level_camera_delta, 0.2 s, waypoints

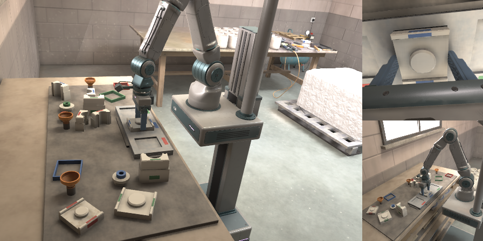R -103 558 1059, 0 100 -1, -34 1 94, 81. Base. Camera 614, 5 45 89, 99 -10 0

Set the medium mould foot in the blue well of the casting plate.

R500506500500500500490 B500500500
